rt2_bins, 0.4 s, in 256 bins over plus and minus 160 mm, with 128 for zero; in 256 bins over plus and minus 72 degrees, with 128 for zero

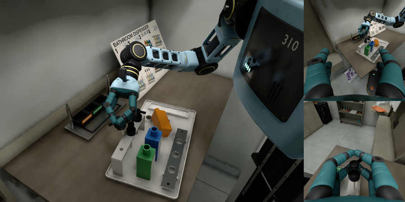R 417 -84 1097, 20 84 -51, 98 -21 3, 0, tips 19 -6 131, 19 6 131, -19 6 131, -19 -7 131. L 326 284 1237, 37 -85 -37, -93 -37 -8, 112, tips 19 66 131, 19 -66 131, -19 -66 131, -19 66 131. Base. Camera 374 332 1506, -9 -77 -63, -100 7 5

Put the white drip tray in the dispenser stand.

0 129 136 127 128 128 128 255 128 127 128 128 128 128 128 129 128 128 127 128 128 128 128 128 128 128 0 128 128 128 128 128 128 128 128 128 128 128 128 128 128 128
